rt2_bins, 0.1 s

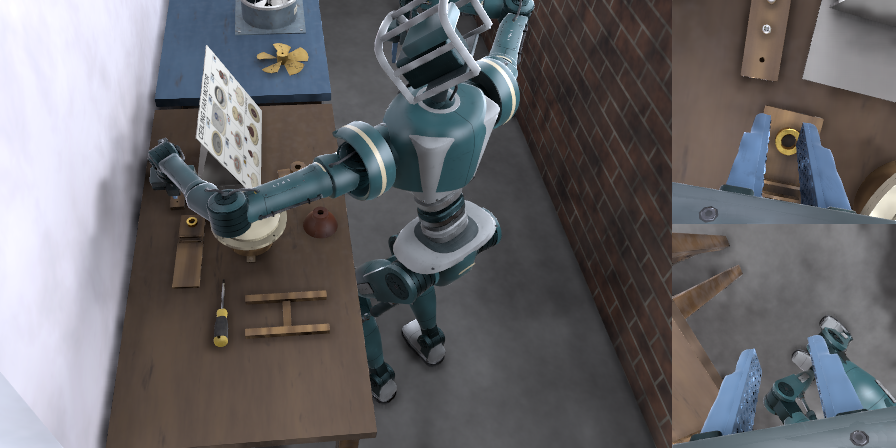R 427 -277 230, 1 1 -100, -66 -75 -1, 36. L 440 509 109, 25 -18 -95, -54 -84 1, 21. Base. Camera -716 919 1371, 49 -41 -76, -62 -79 3

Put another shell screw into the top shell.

0 128 128 128 128 128 128 171 145 125 123 127 129 129 206 128 128 128
